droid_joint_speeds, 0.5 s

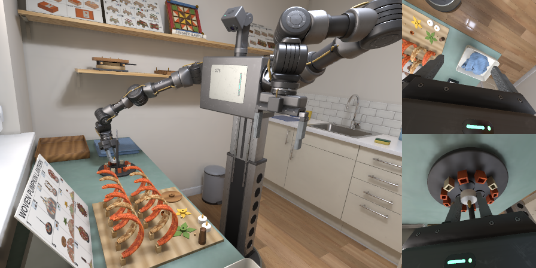R joints 62 45 -118 28 -54 53 -20, 442 -566 62, -10 42 -90, -97 -24 0, 34. L joints 139 57 -134 118 -78 21 143, 430 429 441, 0 0 -100, 0 100 0, 110. Torso joints 874. Base. Camera 1005 704 598, -69 -68 -25, -71 70 7

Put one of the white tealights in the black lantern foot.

[-0.06, -0.07, -0.07, -0.11, 0.12, 0.10, 0.07, 1.00, 0.00, 0.00, 0.00, 0.00, 0.00, 0.00, 0.01, 0.00, 0.000, 0.000, 0.000, 0.000]
